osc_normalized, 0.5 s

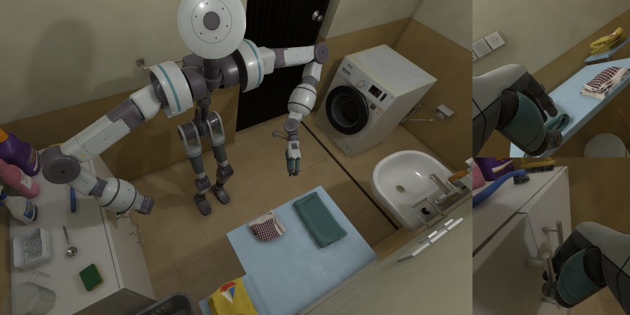R 78 -637 714, -7 -63 -77, -99 11 0, 1, tips 22 47 152, 30 67 154, 5 70 155. L 466 265 913, 46 -25 -85, -76 39 -52, 24, tips 21 -36 153, 30 -80 154, 6 -81 154. Base. Camera 851 -450 2055, -45 36 -82, 55 83 6

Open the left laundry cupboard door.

[0.009, 0.045, -0.003, 0.004, 0.004, -0.023, 1.00, 0.000, 0.000, 0.000, 0.000, 0.000, 0.000, 0.000, 0.000, 0.000, 0.000, 0.000, 0.000, 0.000, 0.000, 0.000, 0.59, 0.000, 0.000, 0.000, 0.000, 0.000, 0.000, 0.000, 0.000, 0.000, 0.000, 0.000, 0.000]
